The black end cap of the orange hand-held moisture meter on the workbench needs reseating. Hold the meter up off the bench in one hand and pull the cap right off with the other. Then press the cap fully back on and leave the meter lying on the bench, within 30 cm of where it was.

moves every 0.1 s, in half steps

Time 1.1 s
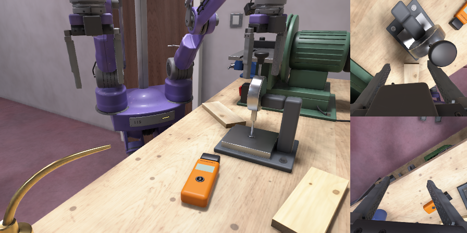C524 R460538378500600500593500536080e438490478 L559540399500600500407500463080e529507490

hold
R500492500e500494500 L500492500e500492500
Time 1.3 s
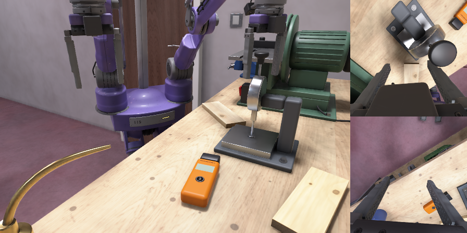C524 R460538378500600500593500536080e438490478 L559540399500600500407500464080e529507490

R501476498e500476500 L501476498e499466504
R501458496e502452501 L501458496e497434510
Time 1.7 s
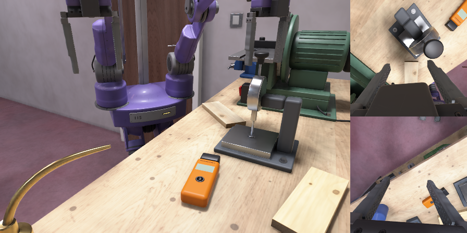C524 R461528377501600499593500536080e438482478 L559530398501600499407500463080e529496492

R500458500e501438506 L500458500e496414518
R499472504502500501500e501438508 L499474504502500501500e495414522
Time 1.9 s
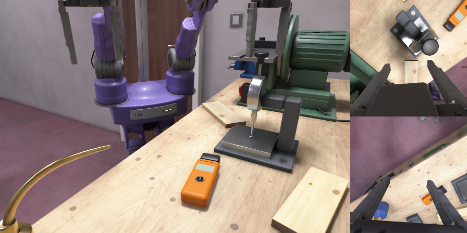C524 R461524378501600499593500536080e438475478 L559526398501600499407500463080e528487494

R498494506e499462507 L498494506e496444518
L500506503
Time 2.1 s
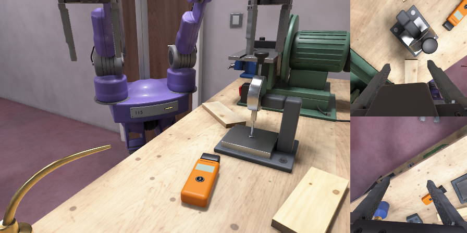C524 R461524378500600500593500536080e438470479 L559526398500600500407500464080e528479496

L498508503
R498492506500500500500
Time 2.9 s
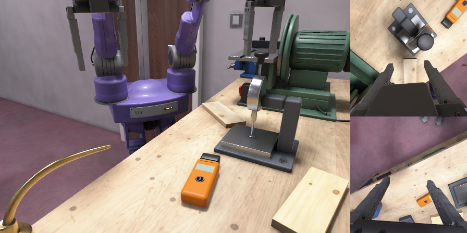C524 R465529376500600500587500549080e439472476 L556526400501600499406500466066e526479497

R539530477502450501500 L480498500491512498500
R540532475502444501500 L477498500490514497500
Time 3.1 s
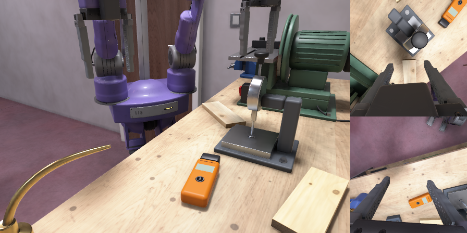C524 R470532373499600501576500565080e441474473 L554526399501600495404500471066e525477500

R539534477502442501500 L473498502488518496500
R537532478502442501500 L469498501485522496500
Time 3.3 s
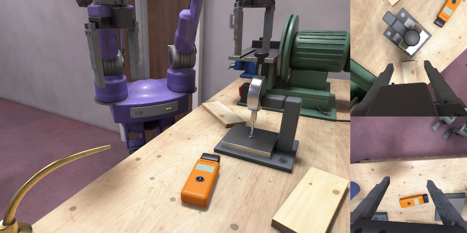C524 R474536371498600501560500580080e443476470 L551526400503600490403500477066e523474504

R540532478502442501500 L466496501484524498500
R541532477502442501500 L465496503484524498500
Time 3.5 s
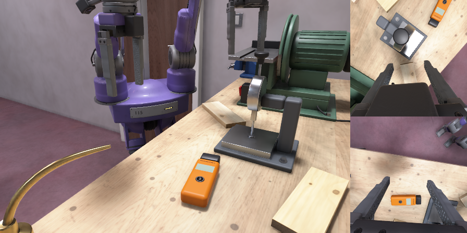C524 R478539368497600502542500591080e445478466 L547525400502599484401500486066e521472509

R540532475500442503500 L465496503483522499500
R539532477499442502500 L463498502483524499500
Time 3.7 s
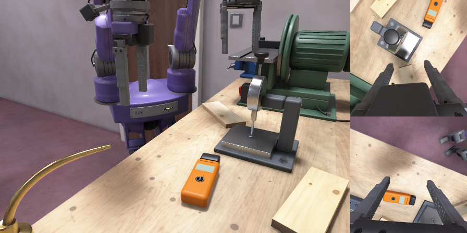C524 R482543366496600501521500598080e448481463 L543525400501597478400500494066e520470514

R539534477500442500500 L463496502483524499500
R540534475502442501500 L462496503483524502500
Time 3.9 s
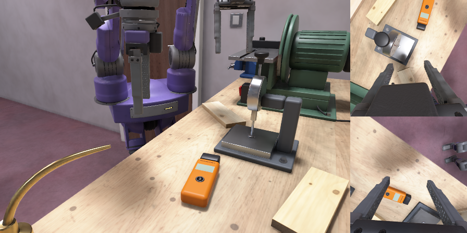C524 R486546363496600501500499600080e450484460 L539525400499596472400500504066e518468518

R540532475500442503500 L463496502483524502500
R540532475499442502500 L463498502483524502500
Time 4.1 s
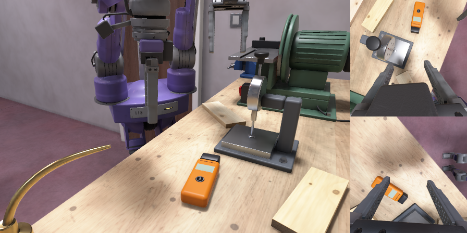C524 R491550361495600500478499598080e452487457 L535524400496594466401500513066e517467523

R539532477499442502500 L462496503485524503500
R539534477499442502500 L462496503485524503500
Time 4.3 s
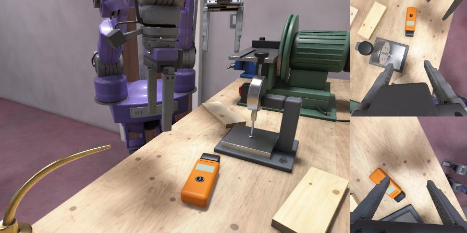C524 R495553358494600498458499591080e455491455 L531524401492592461402500522066e517466526

R540534475497442500500 L462496503483524505500
R543534475497442500500 L462496503483524505500
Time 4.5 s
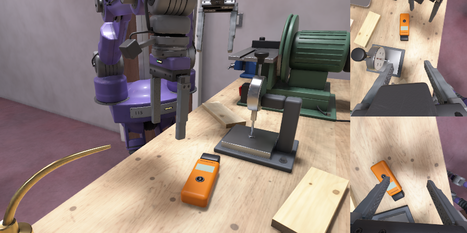C524 R499557356495600496439500579080e457494452 L527524401486589457405500530066e516465530

R541532477499442502500 L463496504485522506500
R540532475499442502500 L466496504487520507500
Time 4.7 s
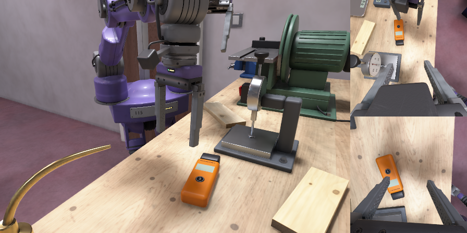C524 R504561353495600495424499565080e460498450 L523523401481586453407500538066e515465532

R537532476497446500500 L472496503488518506500
R536530477497454500500 L475498503492514504500
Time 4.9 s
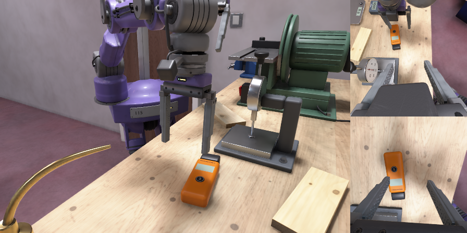C524 R508564351496600493413500549080e462502448 L520523402477584451410500543066e515465534

R536528480497466500500 L478498503495510503500
R536528480500480500500 L479498501495508503500
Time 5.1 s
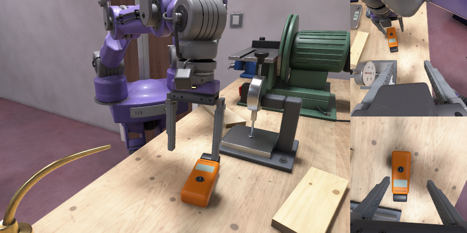C524 R512567349496600492408500539080e464507446 L518523402474583450411500546066e515464535

R530524481500490500500 L483498502
R524520486 L489500501499502502500
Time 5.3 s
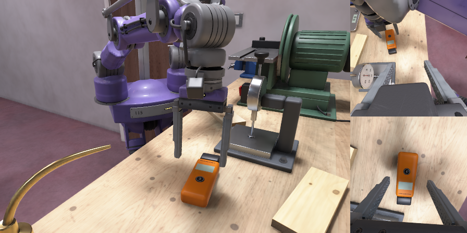C524 R515570347496600492407500536080e467514443 L516523402473582450412500547066e515464536

R513510493 L493500502
R504504498
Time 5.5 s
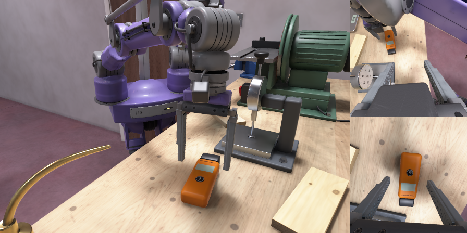C524 R516570346497600492407500536080e468519441 L515523402472582450412500548066e515464536

hold
hold
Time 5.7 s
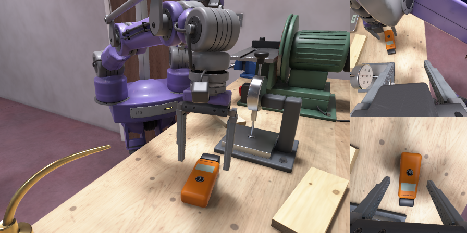C524 R516571346497600492407500536080e468519441 L515523402472582450412500548066e515464536

R498512499
R497526498
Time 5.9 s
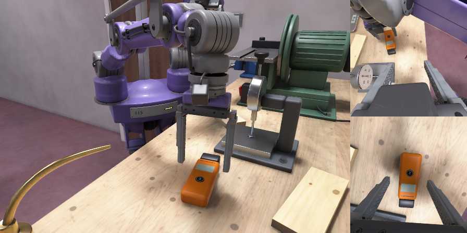C524 R516572346497600492407500536080e468518442 L515523402472582450412500548066e515464536

R497542498
R497550498
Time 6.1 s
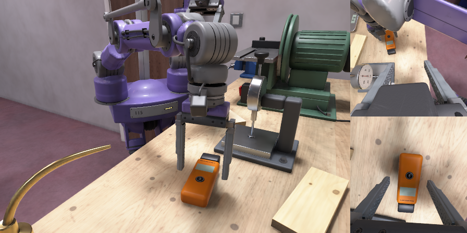C524 R515577346497600492407500536080e467517442 L515523402472582450412500548066e515464536

R497546498
R498532499500502500460
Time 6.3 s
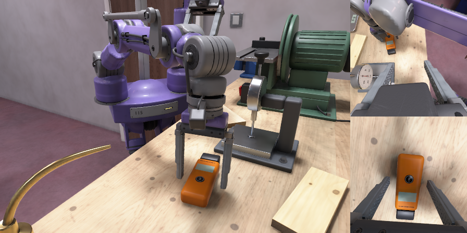C524 R515582345497600492407500536080e467516442 L515523402472582450412500548066e515464536

R500518500500502500460
R500508500500500500460
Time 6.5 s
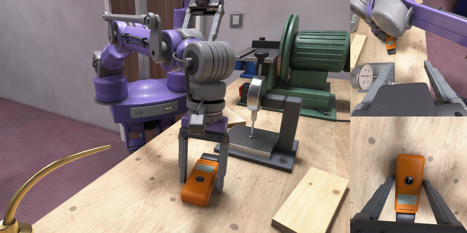C524 R515583345497600492407500537059e467517442 L515523402472582450412500548066e515464536

R500504500500498500460
R500500500500500500460
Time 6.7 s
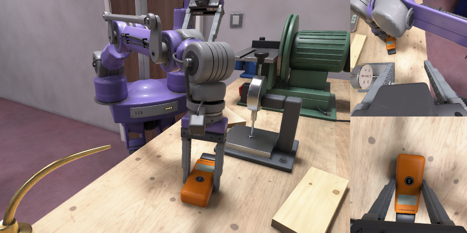C524 R515583345497600492407500536052e467517442 L515523402472582450412500548066e515464536

R501500498500500500490
R501500498500500500490
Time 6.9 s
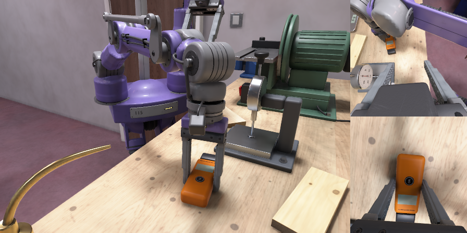C524 R515583345497600492407500537052e467517442 L515523402472582450412500548066e515464536

R500500500500500500490
hold
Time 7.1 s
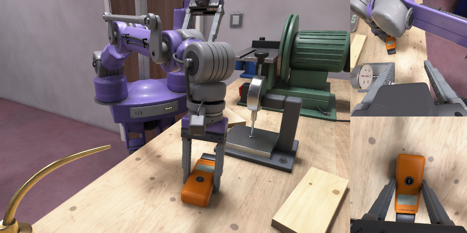C524 R515583345497600492407500537052e467517442 L515523402472582450412500548066e515464536

hold
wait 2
R498484503 L498510493
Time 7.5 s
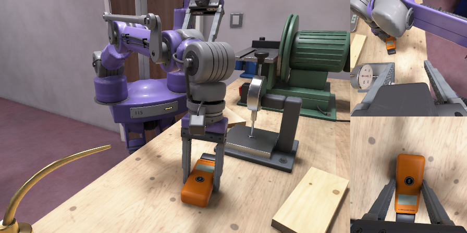C524 R515583345497600492407500537052e467517442 L515523402472582450412500548066e515464536

R492464507 L492524484
R481442518500504500500 L484542475
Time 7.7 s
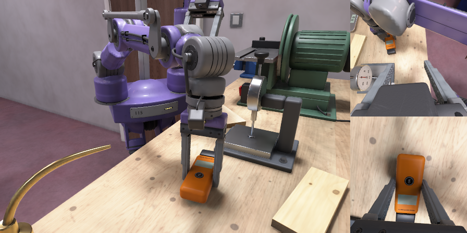C524 R514580346497600492407500537052e467515443 L515525401472582450412500548066e515465535

R465430531501508498500 L480556467
R448432546501510498500 L477566461
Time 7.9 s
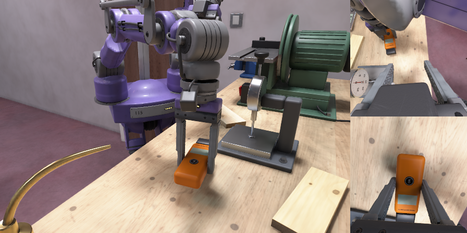C524 R511573349497600492408500539052e464506446 L513531397472582450412500548066e515465531

R438440556500512500500 L475570460
R437448557500512500500 L478566463501502498500
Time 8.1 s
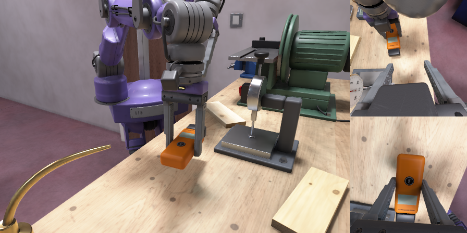C524 R504566355497600492410501543052e459495452 L510539393472582450412500548066e516466525

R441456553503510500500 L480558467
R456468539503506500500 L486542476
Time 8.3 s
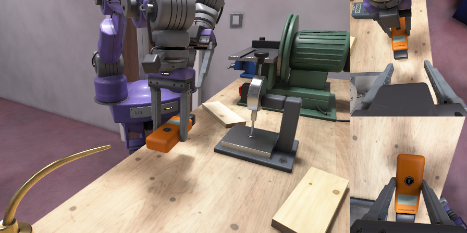C524 R498561361497600493412501547052e455487458 L508545389472582450413500548066e516467520

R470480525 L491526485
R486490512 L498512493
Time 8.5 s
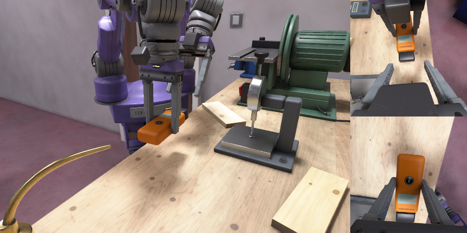C524 R494559363497600493412501547052e453484461 L507548387472582450413500548066e516468518

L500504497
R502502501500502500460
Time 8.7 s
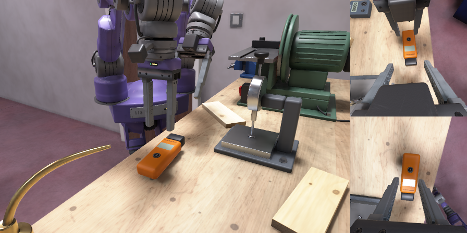C524 R494559364497600493412501547042e452484462 L507549387472582450413500548066e516468517

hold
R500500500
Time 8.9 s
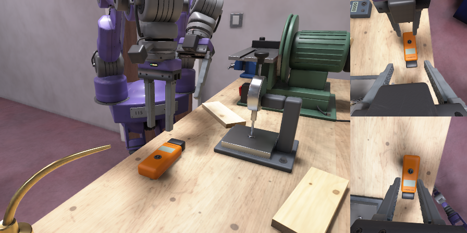C524 R494559364497600493412501548028e452483462 L507549387472582450413500548066e516468517

hold
R500502500500500500540 L500500500
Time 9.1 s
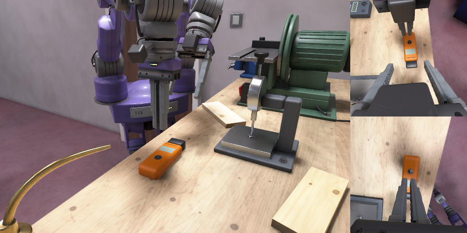C524 R494559364497600493412501548000e452483462 L507549387472582450413500548066e516468517

R498508499505500497540
R497516498513500493540
